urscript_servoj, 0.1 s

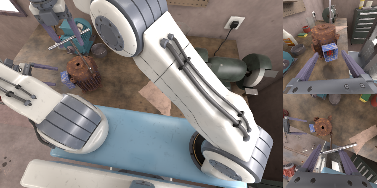R joints -62 50 42 0 89 -137, 551 296 375, 0 0 -100, 32 -95 0, 59. L joints 70 80 55 33 102 23, 534 490 148, 26 -86 -44, -96 -27 -4, 80. Torso joints 904. Camera 222 -9 726, 43 8 -90, 16 -99 -1
servoj([-1.0742, 0.8782, 0.7244, -0.0076, 1.5489, -2.3955]) # right
rq_move(68) # right
servoj([1.2231, 1.3939, 0.9643, 0.5796, 1.7782, 0.4024]) # left
rq_move(1) # left
set_torso([0.904])

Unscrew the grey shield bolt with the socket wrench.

servoj([-1.0750, 0.8727, 0.7329, -0.0047, 1.5409, -2.5582]) # right
rq_move(93) # right
servoj([1.3302, 1.3267, 1.1961, 0.6725, 1.7099, 0.3622]) # left
rq_move(0) # left
